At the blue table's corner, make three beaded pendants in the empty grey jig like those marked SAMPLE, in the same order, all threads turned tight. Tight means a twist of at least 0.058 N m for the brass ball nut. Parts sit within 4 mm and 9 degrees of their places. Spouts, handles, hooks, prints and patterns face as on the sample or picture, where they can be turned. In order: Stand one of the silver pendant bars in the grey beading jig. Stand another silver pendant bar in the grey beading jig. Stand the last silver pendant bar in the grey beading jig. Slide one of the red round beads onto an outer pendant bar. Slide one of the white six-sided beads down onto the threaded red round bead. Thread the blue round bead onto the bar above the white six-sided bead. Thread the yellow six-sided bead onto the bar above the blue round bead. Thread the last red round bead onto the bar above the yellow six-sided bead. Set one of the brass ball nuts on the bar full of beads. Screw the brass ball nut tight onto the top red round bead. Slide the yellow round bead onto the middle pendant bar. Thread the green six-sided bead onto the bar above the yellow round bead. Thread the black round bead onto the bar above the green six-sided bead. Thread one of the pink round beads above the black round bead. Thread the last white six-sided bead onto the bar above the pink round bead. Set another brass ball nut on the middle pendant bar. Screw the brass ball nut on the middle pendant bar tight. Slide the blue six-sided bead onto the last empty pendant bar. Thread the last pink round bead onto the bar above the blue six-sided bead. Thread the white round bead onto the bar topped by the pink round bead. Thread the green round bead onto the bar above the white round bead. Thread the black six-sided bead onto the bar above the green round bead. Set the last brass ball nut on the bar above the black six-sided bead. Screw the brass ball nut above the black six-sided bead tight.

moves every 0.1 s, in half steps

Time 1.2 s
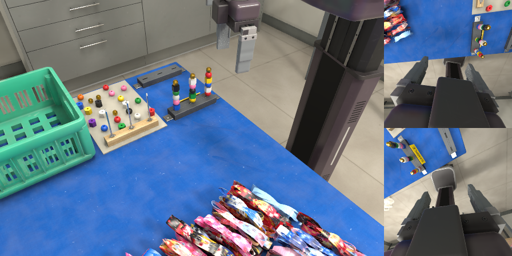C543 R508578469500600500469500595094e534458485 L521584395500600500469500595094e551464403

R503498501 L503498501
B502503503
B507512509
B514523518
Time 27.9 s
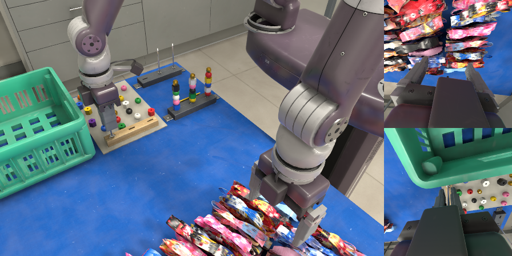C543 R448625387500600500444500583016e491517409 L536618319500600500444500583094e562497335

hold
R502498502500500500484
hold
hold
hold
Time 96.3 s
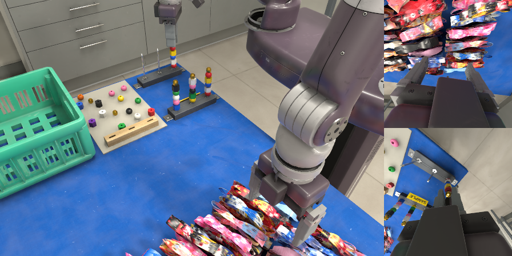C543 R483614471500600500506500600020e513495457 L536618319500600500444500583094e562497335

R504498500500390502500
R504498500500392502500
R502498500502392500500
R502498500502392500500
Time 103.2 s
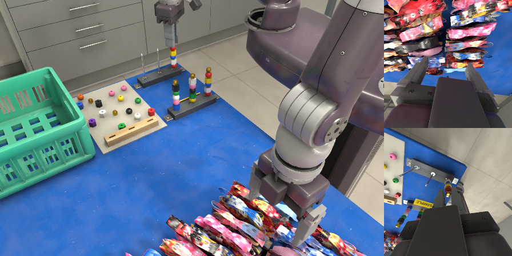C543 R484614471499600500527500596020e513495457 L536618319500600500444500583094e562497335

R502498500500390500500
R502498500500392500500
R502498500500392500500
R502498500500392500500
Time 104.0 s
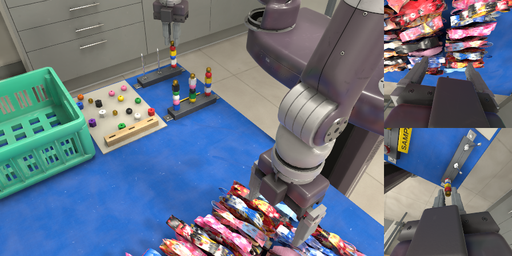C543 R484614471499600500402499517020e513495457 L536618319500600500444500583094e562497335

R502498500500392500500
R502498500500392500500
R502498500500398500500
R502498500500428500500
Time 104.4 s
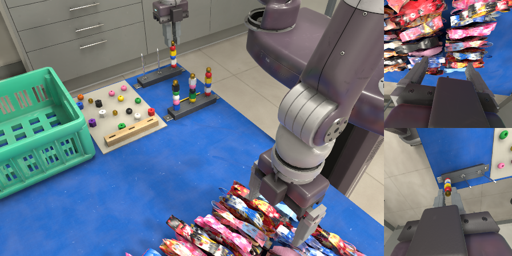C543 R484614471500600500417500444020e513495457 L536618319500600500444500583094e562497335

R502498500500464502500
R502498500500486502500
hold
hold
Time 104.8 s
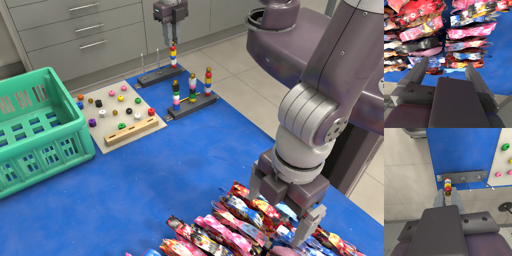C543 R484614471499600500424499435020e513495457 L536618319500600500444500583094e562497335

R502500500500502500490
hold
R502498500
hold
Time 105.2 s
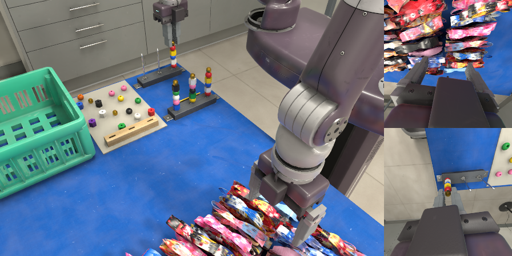C543 R483614471499600500423499436012e513495457 L536618319500600500444500583094e562497335

hold
hold
R502498500500502500500
R502498500500514500500
R504498500500530500500
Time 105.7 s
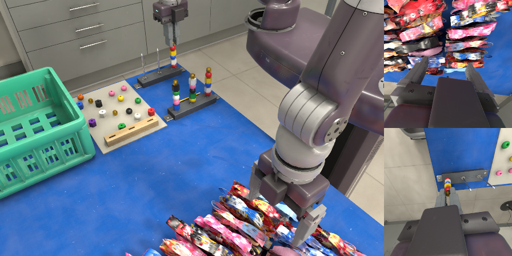C543 R483614471499600500421499439013e513495457 L536618319500600500444500583094e562497335

R504498500500562500500
R502498500500594500500
R502498500500606500500
R502498500500608500500
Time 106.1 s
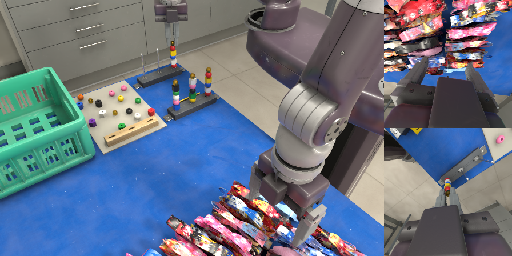C543 R484614471499600500400499498013e513495457 L536618319500600500444500583094e562497335

R502498498500608500500
R502498498500608500500
R502498500500608500500
R502498500500608500500
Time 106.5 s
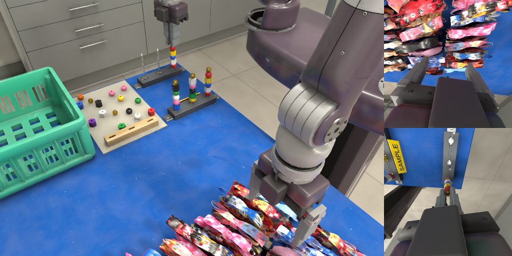C543 R484614471499600501431499572013e513495457 L536618319500600500444500583094e562497335

R502498500500608500500
R502498500500608502500
R502498500500606502500
R502498500498608500500
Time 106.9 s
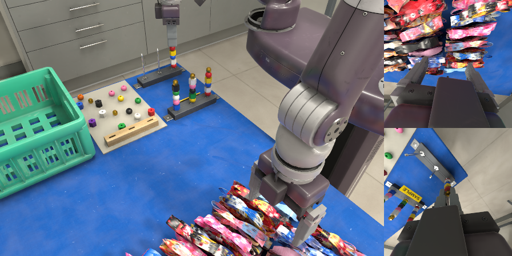C543 R484614471499600501506499600013e513495457 L536618319500600500444500583094e562497335

R502498500498608500500
R502498500500608500500
R502498500500608500500
R502498500500608502500
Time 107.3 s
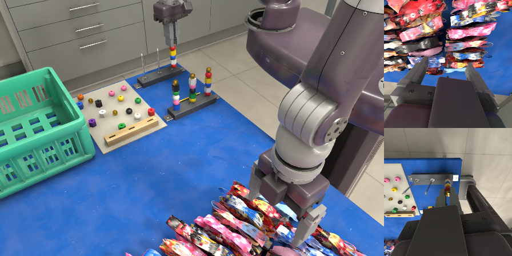C543 R484614471500600500578500563013e513495457 L536618319500600500444500583094e562497335

R502498500500608502500
R502498500500608500500
R502498500500608500500
R502498498500608500500
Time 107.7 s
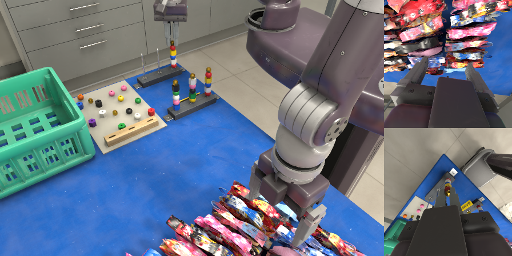C543 R484614471500600500599500485013e513495457 L536618319500600500444500583094e562497335

R502498500500608500500
R502498500500606502500
R502498500500608502500
R502498500500608500500
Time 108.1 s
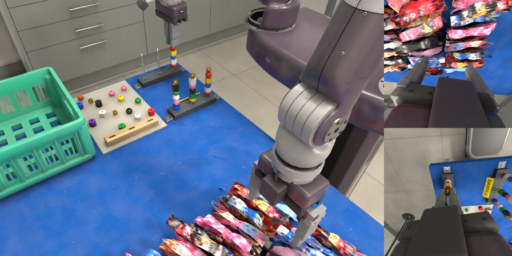C543 R484614471499600500556500417013e513495457 L536618319500600500444500583094e562497335

R500498500500608500500
R500498500500600500500
R502498500500562500500
hold
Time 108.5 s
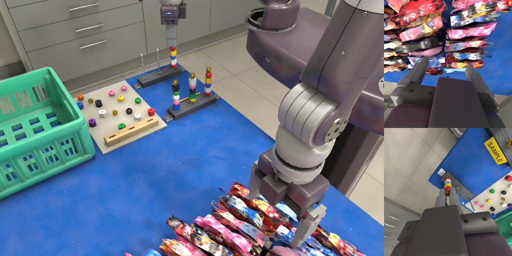C543 R484614471499600500492500400013e513495457 L536618319500600500444500583094e562497335

hold
hold
R502498500500500500507
hold
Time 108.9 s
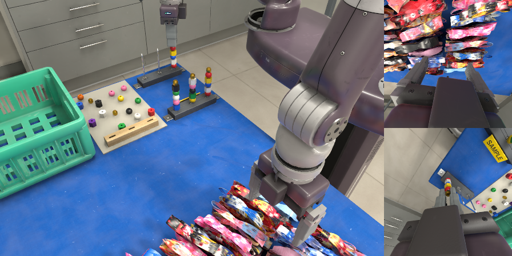C543 R484614471499600500491500400020e513495457 L536618319500600500444500583094e562497335

hold
hold
R502498500500476500500
R502498500500432500500
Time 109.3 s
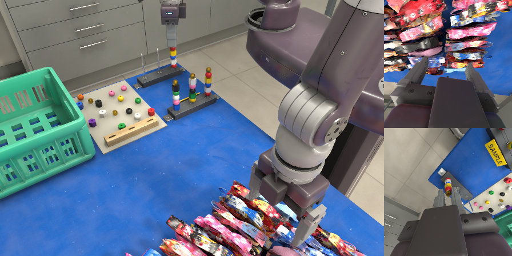C543 R483614471500600500505500400020e512495457 L536618319500600500444500583094e562497335

R502498500500400502500
R504498500500392502500
R504498500500392500500
R502498500500390500500
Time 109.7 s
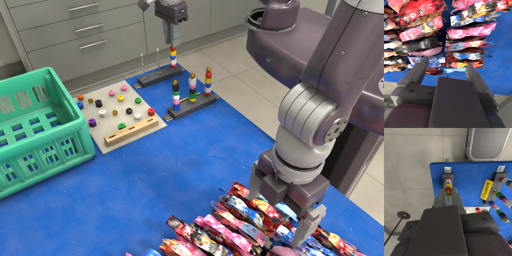C543 R484614471499600500577500436020e513495457 L536618319500600500444500583094e562497335

R502498500500392500500
R502498500500392500500
R502498498500392500500
R502498498500390502500
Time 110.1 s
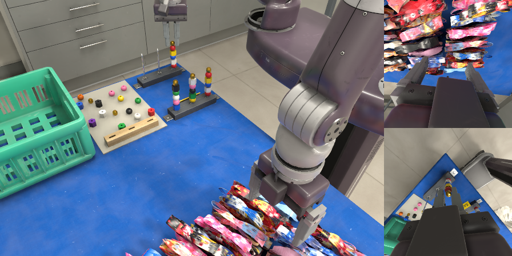C543 R484614471499600500599501514020e513495457 L536618319500600500444500583094e562497335

R502498500500390502500
R502498502500392500500
R502498500500392500500
R502498500500390500500
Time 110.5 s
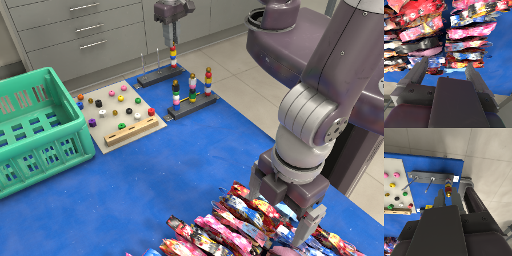C543 R483614471499600500556501583020e513495457 L536618319500600500444500583094e562497335

R504498500502392500500
R504500500502392500500
R502498500500392500500
R502498500500392500500
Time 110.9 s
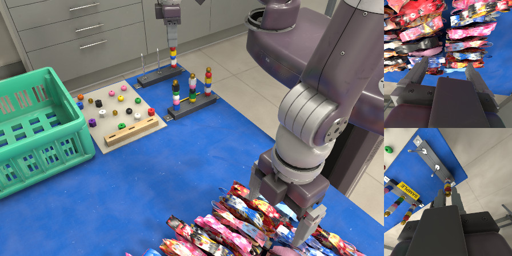C543 R484614471499600500476500597020e513495457 L536618319500600500444500583094e562497335

R502498500500392500500
R502498500500392500500
R502498500500390500500
R502498500500390500500
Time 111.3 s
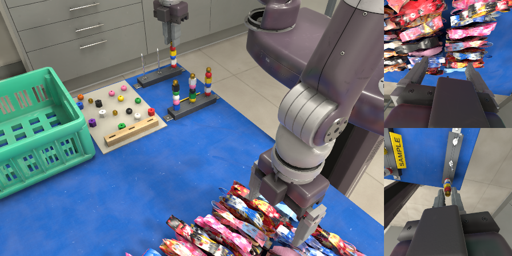C543 R484614471500600500412500548020e513495457 L536618319500600500444500583094e562497335

R502498500500392500500
R502498500500392502500
R502498500500392502500
R504498500500392500500
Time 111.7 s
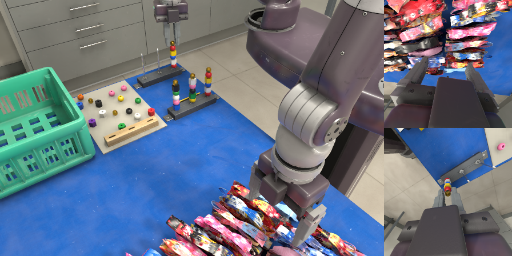C543 R484614471499600500406499467020e513495457 L536618319500600500444500583094e562497335

R504498500500412500500
R502500500500448502500
R502500500500476502500
R502498500
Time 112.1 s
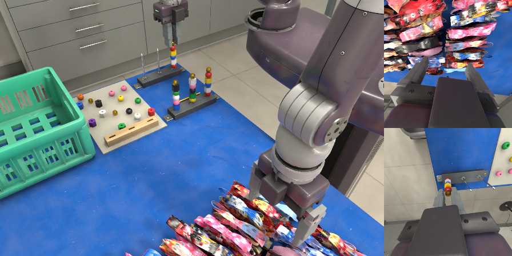C543 R484614471499600500423499436020e513495457 L536618319500600500444500583094e562497335

hold
hold
R502498500500500500490
hold
hold
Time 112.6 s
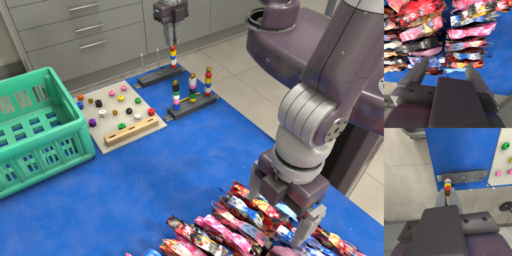C543 R484614471499600500423499436013e513495457 L536618319500600500444500583094e562497335

hold
R502498500500508500500
R502498500500522500500
R502500500500548500500
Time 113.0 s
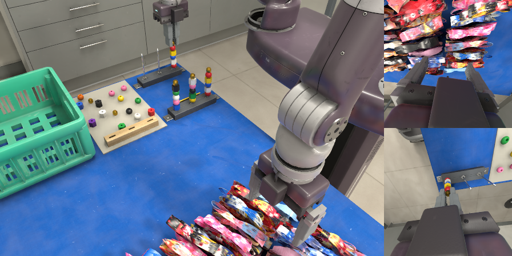C543 R483614471499600500416499446013e513495457 L536618319500600500444500583094e562497335

R504500500500580500500
R504498498500600500500
R502498498500606500500
R502498500500608500500
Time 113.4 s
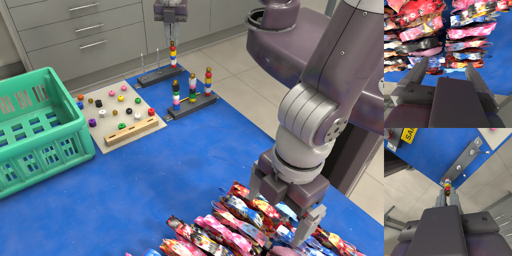C543 R484614471499600500402499519013e513495457 L536618320500600500444500583094e562498335

R502498500500608500500
R502498500500608500500
R502498500500608500500
R502498500500608500500
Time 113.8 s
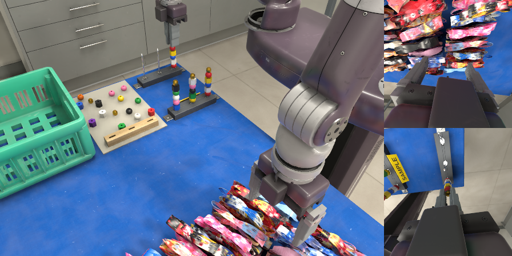C543 R484614471499600500447499585013e513495457 L536618319500600500444500583094e562497335

R502498500500608500500
R502498500500608500500
R502498500500608500500
R502498500500608502500
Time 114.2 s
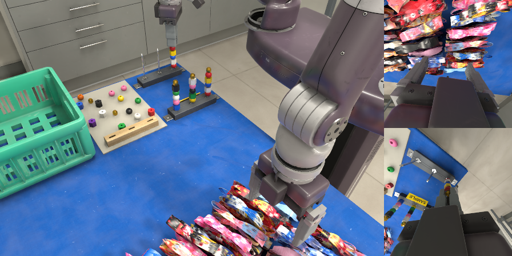C543 R484614471500600500527500596013e513495457 L536618319500600500444500583094e562497335

R502498500500608502500
R502498500500608500500
R502498500500608500500
R502498500500606502500
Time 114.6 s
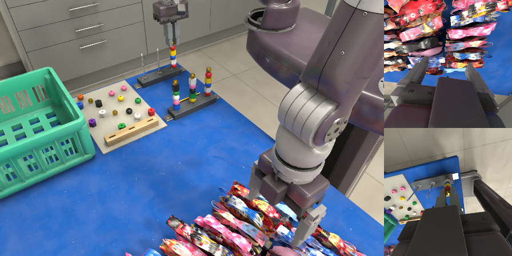C543 R484614471500600500589500545013e513495457 L536618319500600500444500583094e562497335

R502498500500608502500
R502498500500608500500
R502498500500608500500
R502498500500608502500
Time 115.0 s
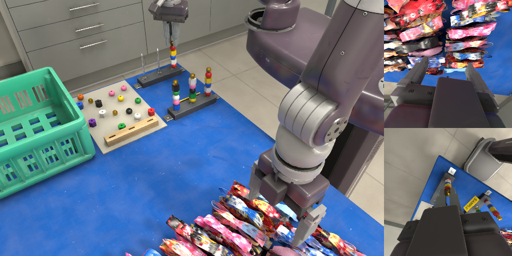C543 R484614471500600500593500464013e513495457 L536618319500600500444500583094e562497335

R502498500500608502500
R502498500500608500500
R502498500500608500500
R502498500500608502500
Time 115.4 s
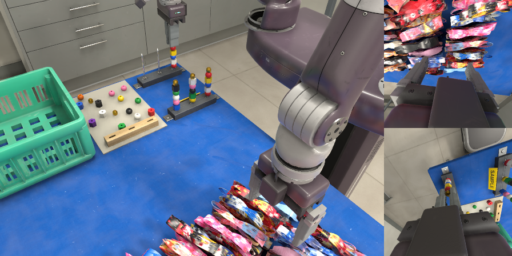C543 R484614471500600500537500407013e513495457 L536618319500600500444500583094e562497335

R502498500500606502500
R502498500500582500500
R502498500500540500500
hold
